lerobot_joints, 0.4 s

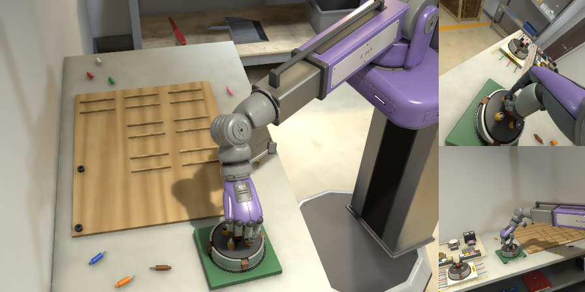R joints -18 85 117 34 -68 -68, 625 294 950, -1 0 -100, 22 98 0, 0, tips 14 36 121, 16 62 122, 7 32 70, -8 29 64, -17 31 56. Torso joints 705. Base. Camera 997 916 1847, -32 -67 -67, -90 43 0
{"j1.pos": -17.8, "j2.pos": 84.8, "j3.pos": 116.7, "j4.pos": 34.1, "j5.pos": -68.2, "j6.pos": -67.8, "grip.pos": 0, "thumb_x.pos": 13.6, "thumb_y.pos": 35.5, "thumb_z.pos": 121.0, "index_x.pos": 15.8, "index_y.pos": 61.6, "index_z.pos": 122.0, "middle_x.pos": 6.9, "middle_y.pos": 32.5, "middle_z.pos": 69.6, "ring_x.pos": -8.2, "ring_y.pos": 28.8, "ring_z.pos": 64.2, "little_x.pos": -17.1, "little_y.pos": 31.3, "little_z.pos": 56.3, "t1.pos": 704.7, "forward.pos": 0.0, "left.pos": 0.0, "turn_left.pos": 0.0}

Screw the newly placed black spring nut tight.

{"j1.pos": -19.7, "j2.pos": 84.5, "j3.pos": 87.4, "j4.pos": 27.5, "j5.pos": -57.8, "j6.pos": -49.7, "grip.pos": 0, "thumb_x.pos": 18.1, "thumb_y.pos": 52.3, "thumb_z.pos": 115.1, "index_x.pos": 17.2, "index_y.pos": 49.4, "index_z.pos": 118.7, "middle_x.pos": 6.8, "middle_y.pos": 32.5, "middle_z.pos": 69.5, "ring_x.pos": -8.1, "ring_y.pos": 28.7, "ring_z.pos": 63.4, "little_x.pos": -16.1, "little_y.pos": 30.4, "little_z.pos": 57.3, "t1.pos": 704.7, "forward.pos": 0.0, "left.pos": 0.1, "turn_left.pos": 0.0}
